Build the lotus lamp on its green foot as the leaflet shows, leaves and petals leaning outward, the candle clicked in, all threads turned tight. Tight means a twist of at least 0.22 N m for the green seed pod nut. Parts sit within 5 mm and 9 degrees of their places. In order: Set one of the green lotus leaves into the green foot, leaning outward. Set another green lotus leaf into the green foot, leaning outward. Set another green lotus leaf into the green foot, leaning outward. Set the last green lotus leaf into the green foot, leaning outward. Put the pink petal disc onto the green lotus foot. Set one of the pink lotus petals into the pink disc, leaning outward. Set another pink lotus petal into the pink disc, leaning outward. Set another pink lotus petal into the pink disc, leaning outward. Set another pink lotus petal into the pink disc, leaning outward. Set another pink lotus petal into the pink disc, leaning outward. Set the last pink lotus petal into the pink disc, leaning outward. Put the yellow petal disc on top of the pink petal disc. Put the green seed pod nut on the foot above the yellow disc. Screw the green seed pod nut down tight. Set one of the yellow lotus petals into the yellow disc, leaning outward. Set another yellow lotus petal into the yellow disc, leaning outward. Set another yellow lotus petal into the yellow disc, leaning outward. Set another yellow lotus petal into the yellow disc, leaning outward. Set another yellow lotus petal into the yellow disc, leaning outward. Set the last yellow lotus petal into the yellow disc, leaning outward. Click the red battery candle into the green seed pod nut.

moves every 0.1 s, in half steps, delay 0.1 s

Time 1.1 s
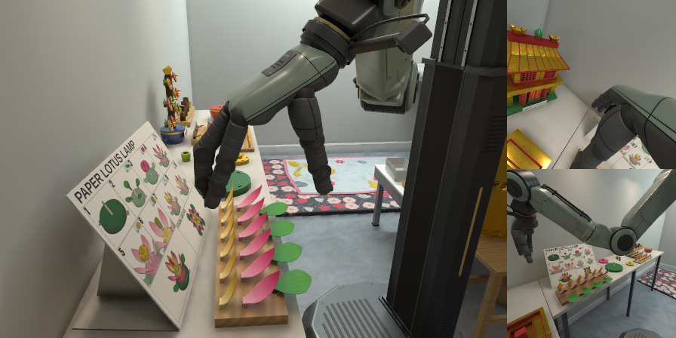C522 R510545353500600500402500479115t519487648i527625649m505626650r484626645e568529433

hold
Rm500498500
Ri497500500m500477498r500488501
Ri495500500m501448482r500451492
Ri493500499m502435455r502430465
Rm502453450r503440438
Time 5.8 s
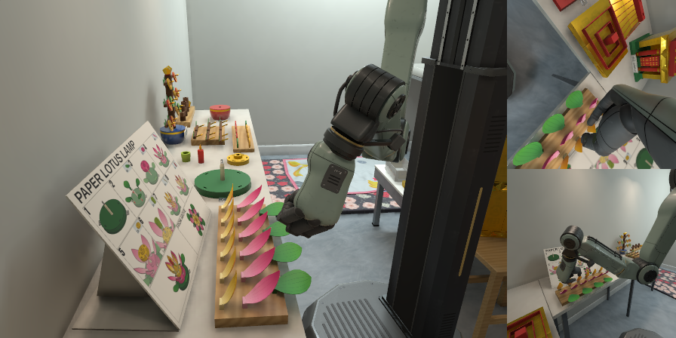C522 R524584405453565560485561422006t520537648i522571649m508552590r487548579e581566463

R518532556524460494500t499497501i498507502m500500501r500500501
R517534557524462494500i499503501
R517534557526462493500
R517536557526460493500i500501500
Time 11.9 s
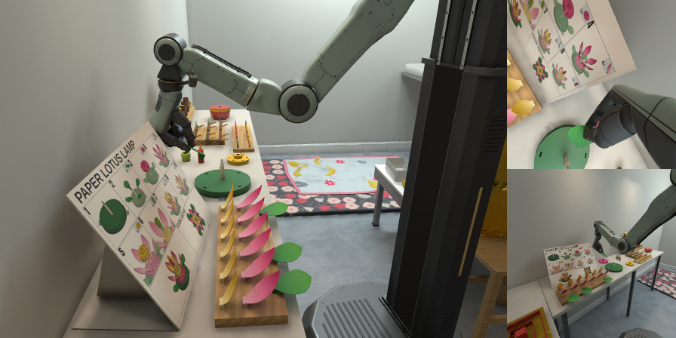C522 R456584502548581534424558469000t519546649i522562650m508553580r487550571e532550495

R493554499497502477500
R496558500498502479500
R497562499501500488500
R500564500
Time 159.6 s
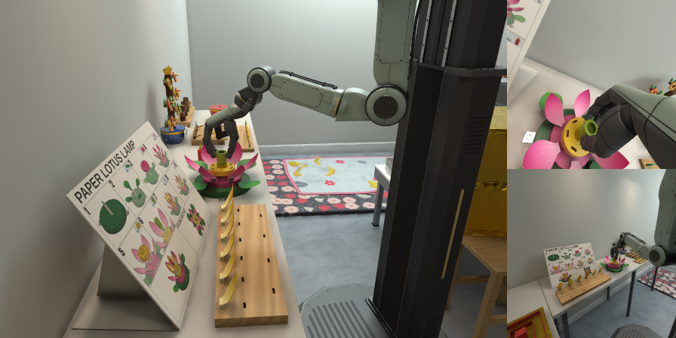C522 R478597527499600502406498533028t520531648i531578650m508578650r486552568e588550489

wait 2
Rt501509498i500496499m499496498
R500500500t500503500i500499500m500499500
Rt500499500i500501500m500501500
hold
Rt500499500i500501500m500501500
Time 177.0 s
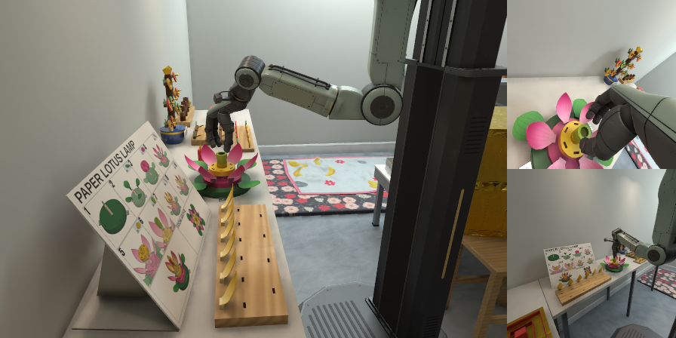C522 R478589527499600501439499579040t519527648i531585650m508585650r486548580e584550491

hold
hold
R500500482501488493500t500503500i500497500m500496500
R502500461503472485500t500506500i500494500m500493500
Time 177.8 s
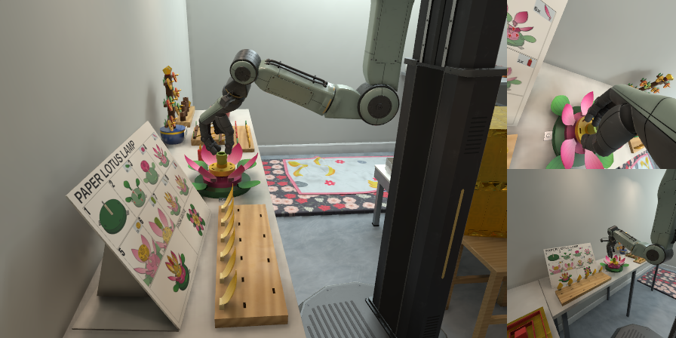C522 R480589510519598510412512547024t519534648i531577650m508578650r486548580e581550491

R510504383507414462500
R513504384506414465500t501504499i500498499m500497499r500500499
R515504383505412468500t500500501i500499500m500499500r501500500
R518504384504412469500t500501500m500499500r501500500
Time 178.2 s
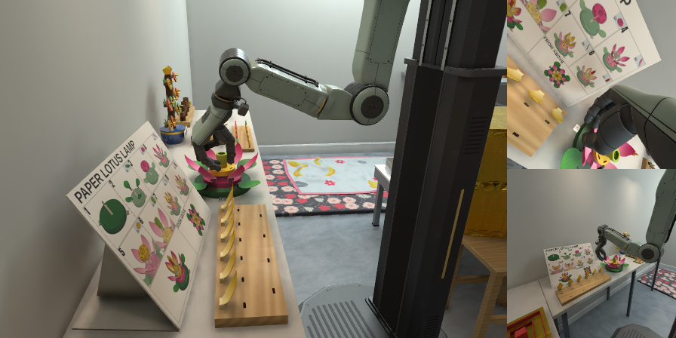C522 R483589485531588535408537487017t520538648i531574649m508574650r486548579e574550490

R517504387503412471500t500506499i500497500m499497499r500500498
R517504387501412472500t500501500i500501500m500501500r499500500
R520504388501412472500
R521502391500410475500t500497501
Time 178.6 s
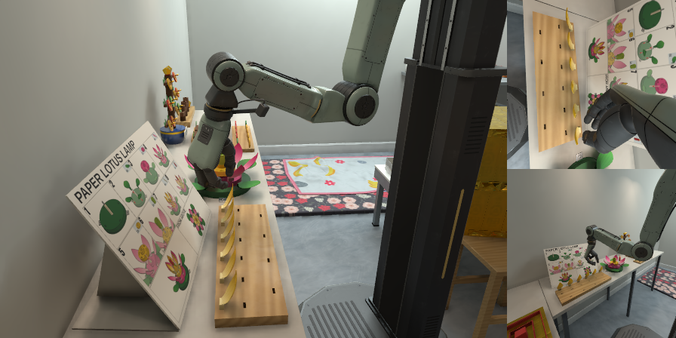C522 R486590461518581556445556438014t520540648i531573650m508573649r487548579e565549485

R520502392497410477500r500500501
R521502394495410478500
R522502396495410478500
R521502398493410479500
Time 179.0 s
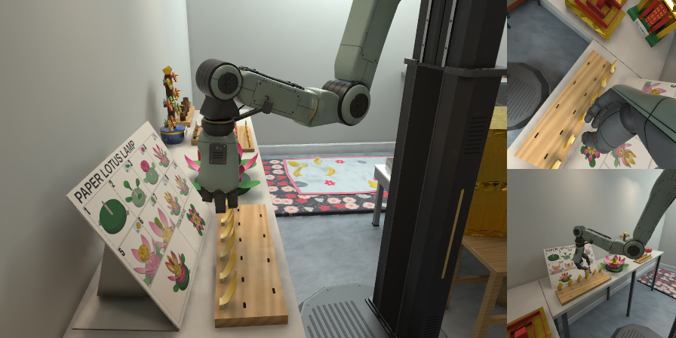C522 R490590438490580559507560420018t520538649i531575650m508575650r486548580e558546476

R519500399490410478500
R519500399489410479500
R517500400485410481500
R517500405482412483500
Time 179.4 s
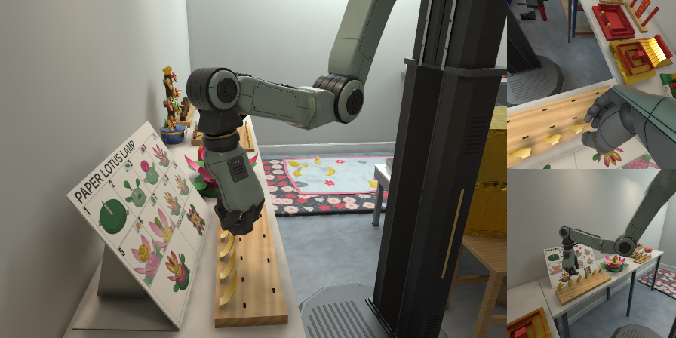C522 R493591415468586539565550443018t520538649i531575650m508575650r486548580e551542464

R514500407480414484500
R511502410482418483500
R508510426488430482500
R505518445493448483500
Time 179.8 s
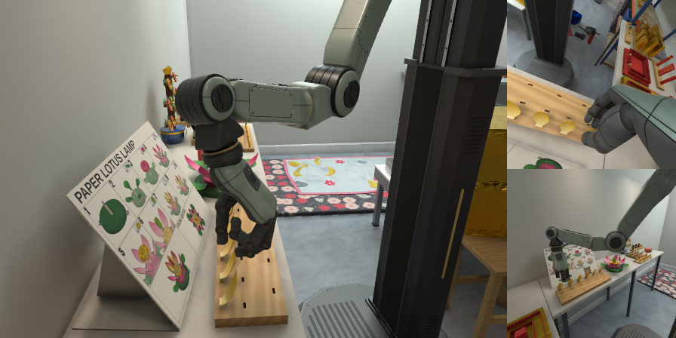C522 R496591393465594505593535490018t520538649i531575650m508575650r486548580e545535453

R502522470496472488500
R500518491498490496500
R500510500
hold
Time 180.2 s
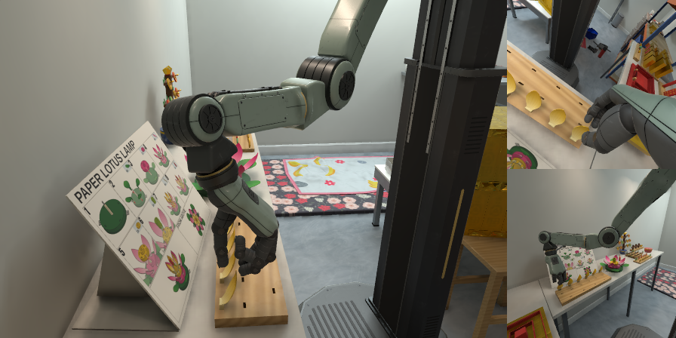C522 R496596387471596498595529507018t520538649i531575650m508575650r486548580e541530445

hold
hold
R498500501
hold
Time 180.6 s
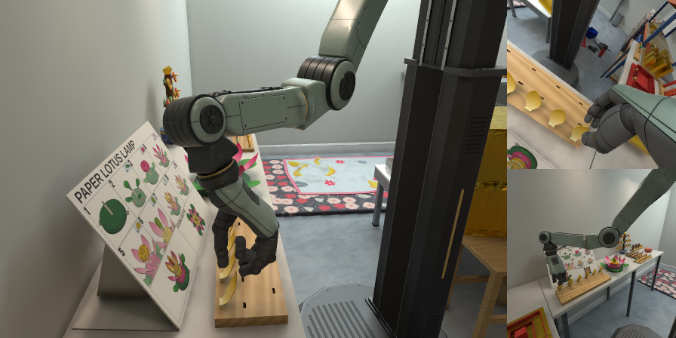C522 R496596387471596498595529507018t520538649i531575650m508575650r486548580e541530445

hold
hold
R498530496501500497500t500503500i500499500m500498500
R495560496t500506500i500496500m500495500
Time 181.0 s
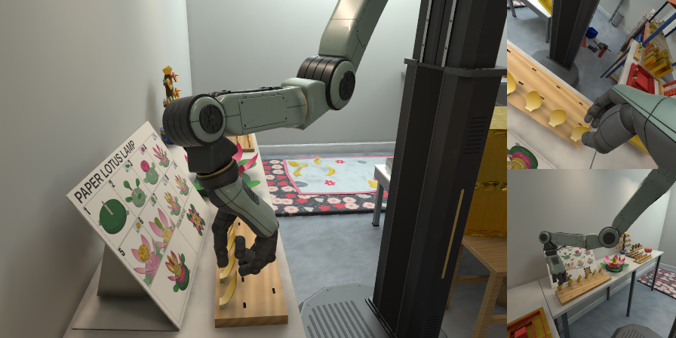C522 R496597387471596498595529507018t520538649i531575650m508575650r486548580e541530446

R496562497502500499500
R497548499t500505500i500495500m500495500
R500526500t500505500i500495500m500495500
Rt500505500i500495500m500495500
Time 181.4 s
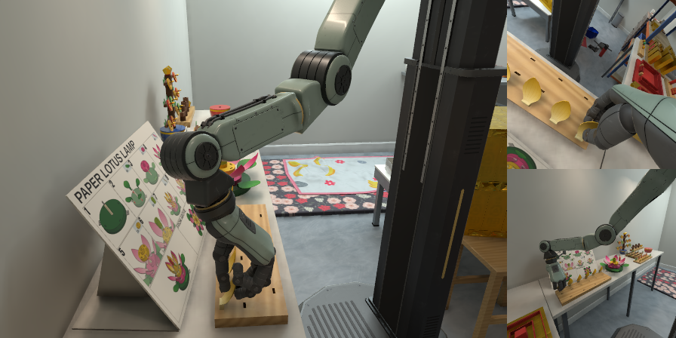C522 R495609387472596499596528508006t520544649i531570650m508569650r486548580e538527443

Rt500505500i500495500m500495500
Rt500504500i500495500m500495500
Rt500502499i500499500m500499499
Rt500506497i499499499m499498498r500500498
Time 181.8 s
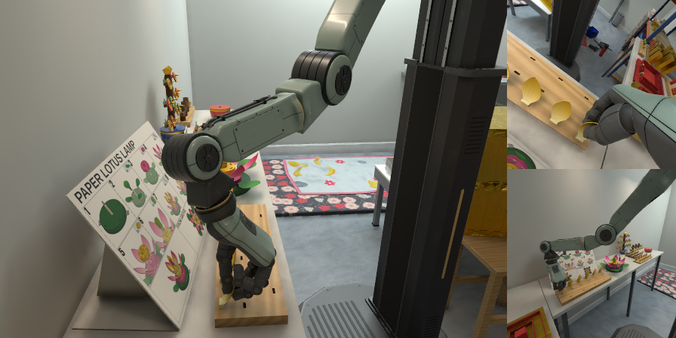C522 R496609387472596499596528507000t520548650i531565650m509564651r486548580e538527443

Rt501509497i499498499m499497498r500500496
hold
R500494500t501507498r500500496
R500486500i499497499m500496498r500500497
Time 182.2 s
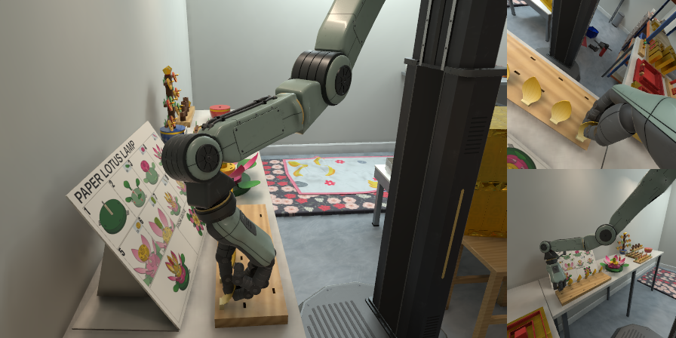C522 R495609387472596499596528507000t520549649i531565650m508565650r486548576e538527443

R500478500r500500497
R500472500r500501497
R499468503500502500500
R496464509503506501500r500501497
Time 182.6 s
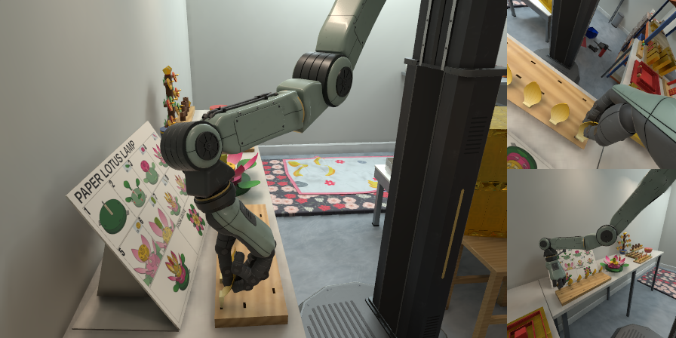C522 R496604387472596499596528507000t520549649i530565650m508564650r486549572e539528444

R486458528506524503500
R475454552511544508500t500507498r500501497
R469458578513564511500
R462462595511580517500
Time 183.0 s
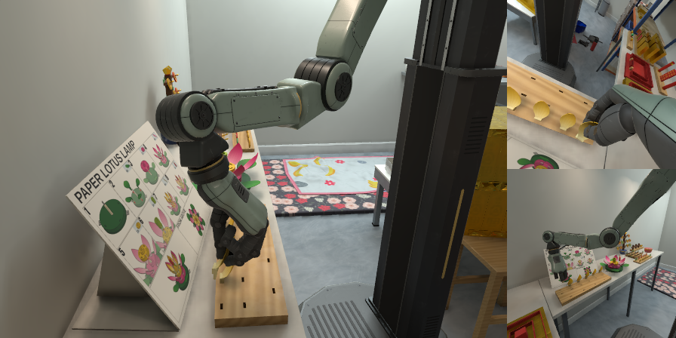C522 R492594395469595511594532486000t520549649i530565650m508564650r486550569e540531448

R461466605509588518500r500502499
R464468607508592519500
R467472608507594517500
R468474610508594514500
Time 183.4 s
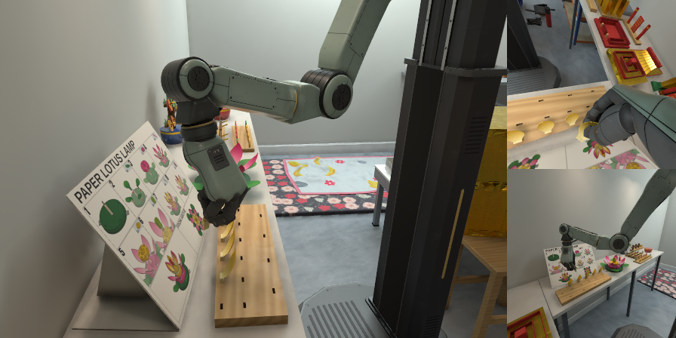C522 R484587419474589536561544434000t519549649i530565650m508564650r486552568e544539463

R471476611507594512500
R473478612508596511500
R475480611507596510500
R478482612505594509500
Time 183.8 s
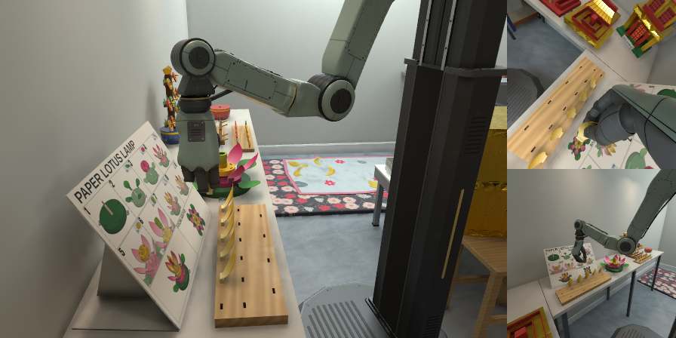C522 R479581444499586550499550414000t519549649i530565650m508564650r486552568e548543475

R481484610504594507500
R484486610504594507500
R484486610504594507500
R487488611504594507500
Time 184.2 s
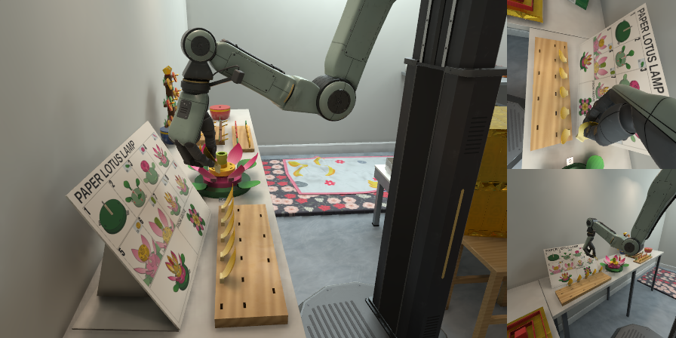C522 R476578468529586541440550437000t519549649i530565650m508564650r486552568e551545484

R488490610502594508500
R491490611502594508500
R494492612502592508500
R496494611502592508500
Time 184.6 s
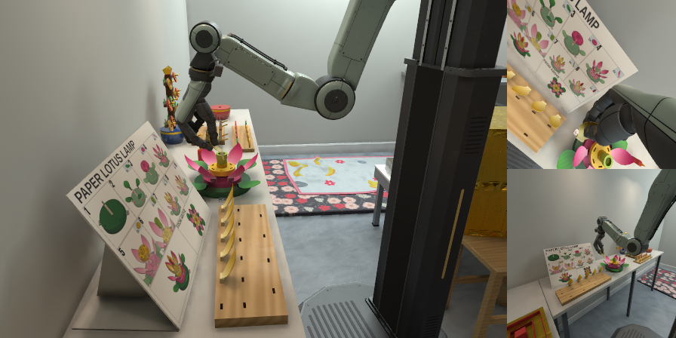C522 R475575491545589513411546493000t519549649i530565650m508564650r486552568e553546490

R497498613502594508500
R499500614502594508500
R504502614502594508500
R507504612502594508500
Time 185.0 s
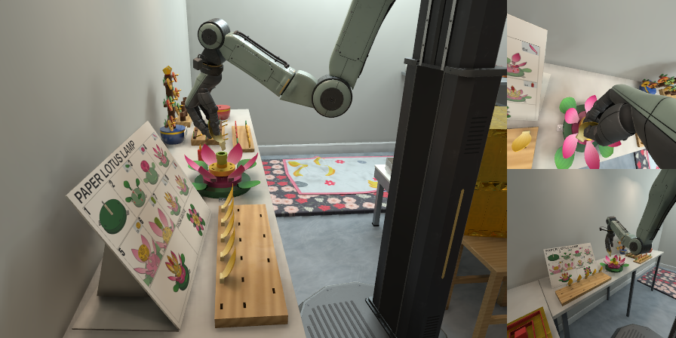C522 R474575514537591481427541554000t519549649i530565650m508564650r486552568e554547496

R510508612502592508500
R512514607504588507500
R513530584504572507500
R510548558506550506500
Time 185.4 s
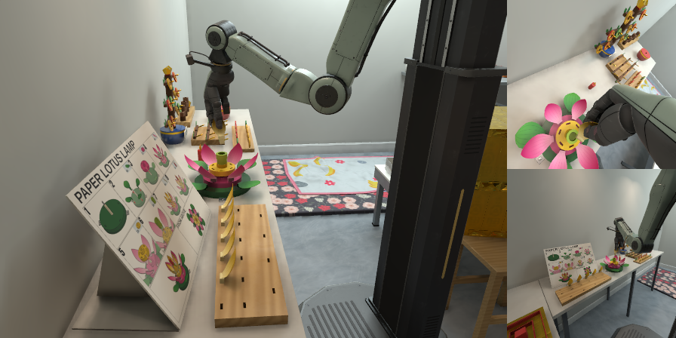C522 R476577537512593464475538589000t519549649i530565650m508564650r486552568e554546502

R504564529504526503500
R502568508
R500552500
R500532500503500501500
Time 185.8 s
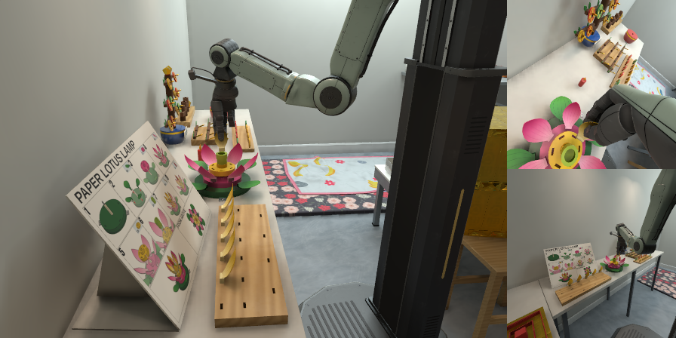C522 R476590542504593464490537592000t519549649i530565650m508564650r486552568e558547502

R500514500
hold
R500500500
hold
hold
